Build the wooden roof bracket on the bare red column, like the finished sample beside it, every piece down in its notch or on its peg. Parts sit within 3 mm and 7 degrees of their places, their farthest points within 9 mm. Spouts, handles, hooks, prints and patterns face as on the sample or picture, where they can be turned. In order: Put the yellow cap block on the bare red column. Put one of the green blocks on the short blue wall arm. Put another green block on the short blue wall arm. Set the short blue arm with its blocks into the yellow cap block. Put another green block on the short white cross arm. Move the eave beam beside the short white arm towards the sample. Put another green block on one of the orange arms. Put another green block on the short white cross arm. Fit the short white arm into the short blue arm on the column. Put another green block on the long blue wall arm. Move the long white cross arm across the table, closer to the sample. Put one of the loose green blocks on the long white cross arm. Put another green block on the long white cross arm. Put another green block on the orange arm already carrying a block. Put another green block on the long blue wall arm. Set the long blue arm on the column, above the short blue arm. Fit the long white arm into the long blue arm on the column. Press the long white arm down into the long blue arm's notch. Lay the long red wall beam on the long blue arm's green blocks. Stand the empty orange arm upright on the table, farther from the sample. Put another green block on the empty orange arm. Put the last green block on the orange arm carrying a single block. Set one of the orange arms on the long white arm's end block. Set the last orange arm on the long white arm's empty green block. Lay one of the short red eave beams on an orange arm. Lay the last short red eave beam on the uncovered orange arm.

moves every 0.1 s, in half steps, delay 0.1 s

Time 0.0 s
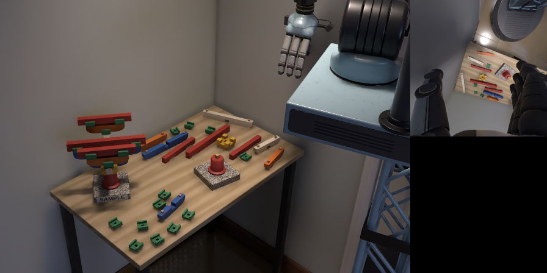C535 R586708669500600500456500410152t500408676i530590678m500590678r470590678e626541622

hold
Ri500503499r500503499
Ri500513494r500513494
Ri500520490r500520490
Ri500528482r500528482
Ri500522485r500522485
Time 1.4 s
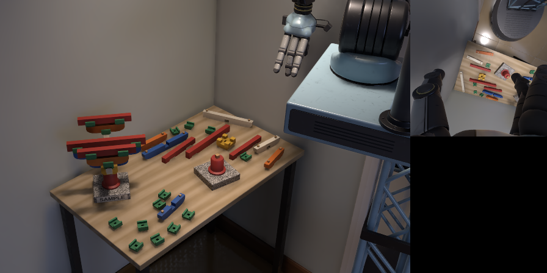C535 R581707667500600500458500409146t500414676i530622659m500583679r470622659e623539622

R426488465500464500500t500510499m500490499
R429488467500450500500t500508499m500490499
R434488470500442500500t500506499m500489499
R441488471498440499500t500506500m500489500
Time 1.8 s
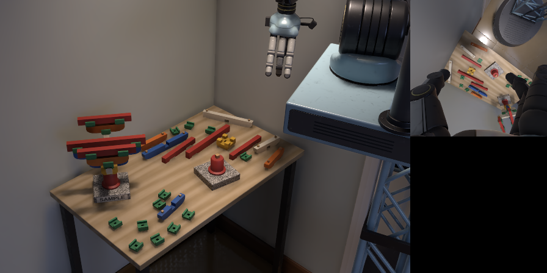C535 R566705660500600501491501400122t500425676i530622659m500570678r470622659e617538622

R438490472497444501500t500507500m500489500
R438490472499450502500t500508500m500489500
R445490476500462500500t500508500m500489500
R455492478500478500500t500509500m500489500
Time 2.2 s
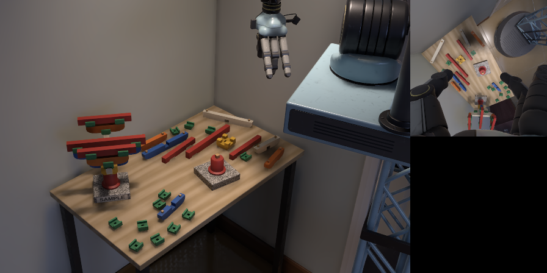C535 R554702654500600500528500404101t500432676i530622659m500557678r470623659e613539623

R470494484500490500500t500509500m500488500
R482496491t500509500m500490500
R493498496t500509500m500495500
R496500498499500502500t500509500m500496500
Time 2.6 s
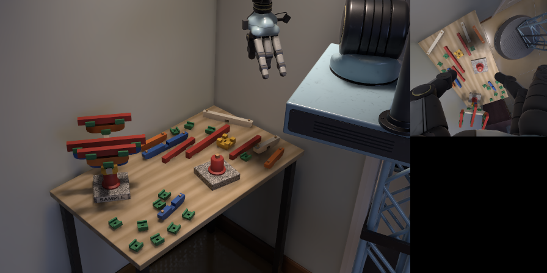C535 R549702652501600500532500405080t500442676i530622659m500545678r470623659e610538623

Rt500509500
Rt500509500
Rt500502500m500496500
R500500500m500500501
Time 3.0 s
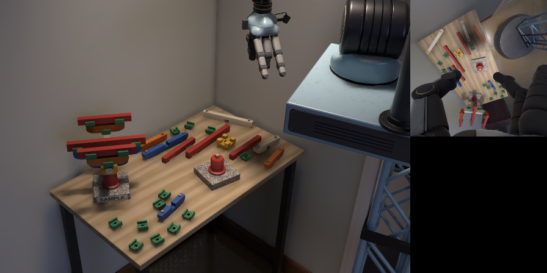C535 R549702652500600500532500405069t500450676i530622659m500542678r470623659e611539624

Rt500502500
R501500503t500502500m500499500
R499500506502498501500t500508499i500499500m500488498r500499500
R496500512504496500500t500501500i500502498m500500499r500502498
R493500517506494501500t500501500m500502500
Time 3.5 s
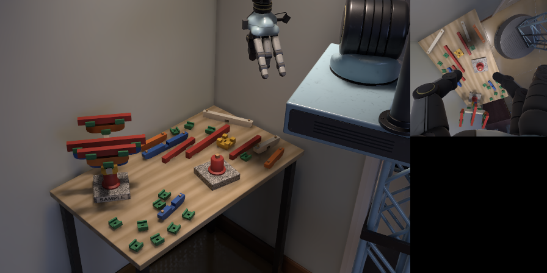C535 R549702653500600501533501406060t500453676i530620661m500537677r470620661e610539624

R490500524508492502500t500501500m500507501
R489502530510490503500i500505496r500505496
R488500536512488504500i500505496r500505496
R483500541513486505500i500503497r500503497
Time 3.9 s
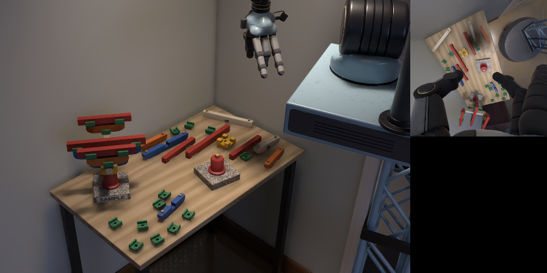C535 R547702659498600507539507408065t500454676i530623659m500543678r470623659e609539624

R479498543516484504500
R476496546518482505500i500501499r500501499
R474494550520480506500i500503497r500503497
R470492552520476506500
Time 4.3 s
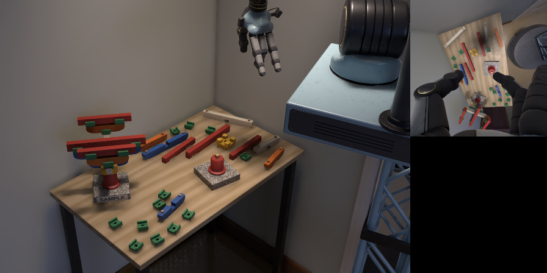C535 R542702669493598517550519415065t500454676i530622659m500543678r470622659e604538624

R467490550520474506500
R462488550520472506500
R459486548520470506500e472496497
R456484545518468505500e469496495
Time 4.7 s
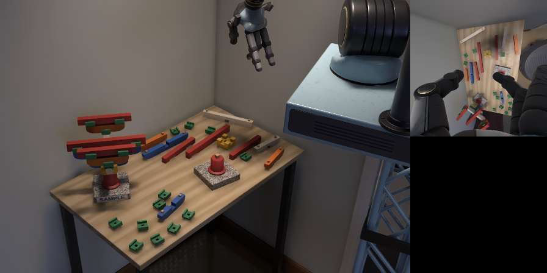C535 R534699680484595529565532431065t500455676i530622659m500543678r470622659e599538624

R454484539518464505500e467494494
R454482537518462505500e467494494
R453480529516462504500e467494494
R454480523514460503500e470496493
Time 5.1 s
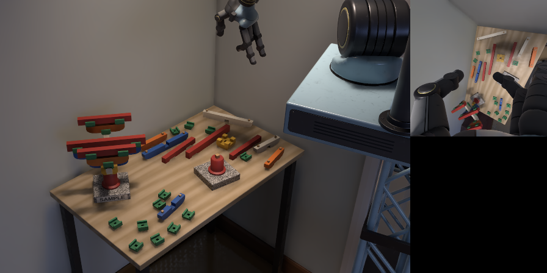C535 R524696688472590534579541455065t500455676i530622659m500543678r470622659e591537623

R455482517512458502500e473498495
R457484509510458498500e475500496
R460486504511456497500e475498496
R466488500509456496500e474498493
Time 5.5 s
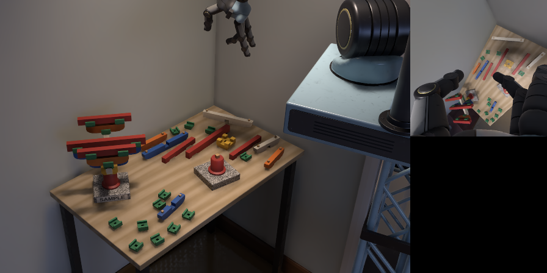C535 R514692691462587532588544484065t500455676i530622659m500543678r470622659e584536621

R469488495507452495500e471498491
R475490491506454492500e469496490
R484494487504456488500e471498491
R491496486502458488500
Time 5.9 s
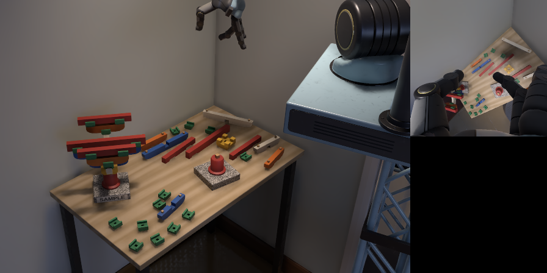C535 R508691689458588523591539516065t500455676i530622659m500543678r470622659e578536619

R499496484500460487500
R506496485501462485500e471496487
R512496486500464482500e473496488
R517498489500466482500e473498488
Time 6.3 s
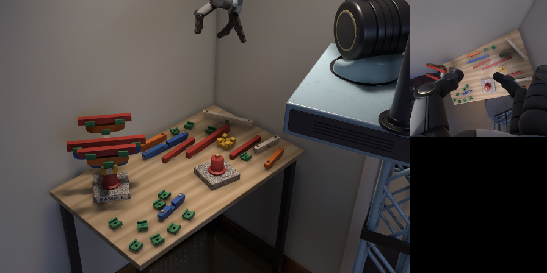C535 R509690686462592512585529543065t500455676i530622659m500543678r470622659e572535617

R521496491499468481500e473496488
R524496492500470479500e473498488
R525494495500472479500e474496489
R527494496500474479500e476498490
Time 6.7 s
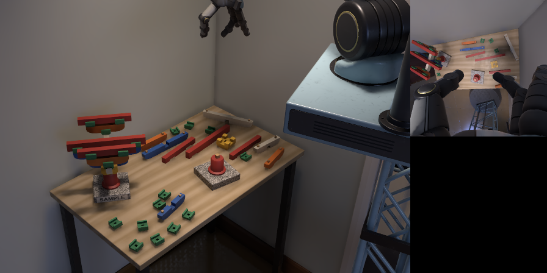C535 R514689684474596504576518562065t500455676i530622659m500543678r470622659e567534614

R530492498499478481500e479498489
R530490500499480481500e481498490
R527490501500482482500e481498490
R525490504499486484500e482500491
